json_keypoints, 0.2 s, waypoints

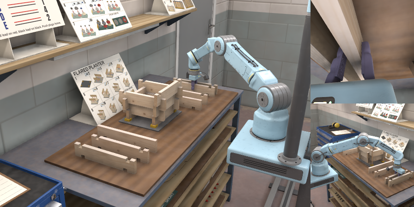R 603 -406 48, 0 1 -100, 0 100 1, 27. Base. Camera -176 1486 795, 45 -81 -39, -88 -48 0
{"arm": {"points": [603.3, -406.9, 168.4, 603.4, -430.0, 48.2, 603.4, -382.5, 48.5]}, "base": [0.0, 0.0, 0.000]}

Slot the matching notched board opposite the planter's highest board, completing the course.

{"arm": {"points": [602.8, -407.9, 166.3, 603.0, -431.2, 46.2, 603.0, -383.7, 46.4]}, "base": [0.0, 0.1, 0.000]}
